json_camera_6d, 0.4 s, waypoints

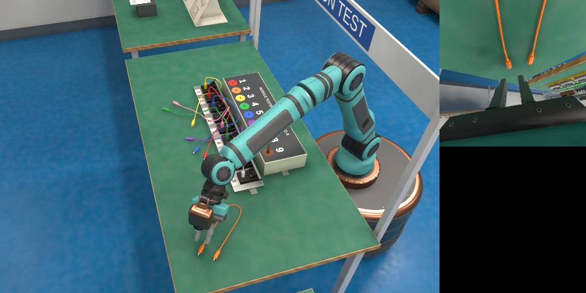R -53 287 1248, -21 97 15, 94 24 -23, 24. Base. Camera 1962, 0 -69 -72
{"arm": {"position": [-0.053, 0.287, 1.248], "rotation": [0.262, -0.094, 0.961, 0.941, 0.244, -0.233], "gripper": 0.024}, "base": [0.000, 0.000, 0.000]}

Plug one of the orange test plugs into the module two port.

{"arm": {"position": [-0.057, 0.318, 1.282], "rotation": [0.247, 0.099, 0.964, 0.923, 0.279, -0.265], "gripper": 0.024}, "base": [0.000, 0.000, 0.000]}
